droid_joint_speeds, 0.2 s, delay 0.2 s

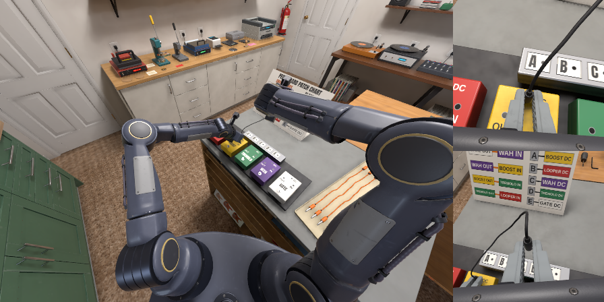R joints -31 28 -4 88 -66 57 81, 601 -135 301, 67 -32 -67, -44 -90 0, 10. L joints 14 62 44 81 -82 28 25, 669 9 83, 55 -41 -72, -60 -80 0, 10. Torso joints 578. Base. Camera 51 10 688, 64 8 -77, 12 -99 0

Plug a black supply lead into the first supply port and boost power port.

[0.00, 0.01, 0.00, -0.01, 0.00, 0.00, 0.00, 1.00, 0.00, 0.01, 0.00, -0.01, 0.00, 0.00, -0.01, 0.80, 0.000, 0.000, 0.000, 0.00]
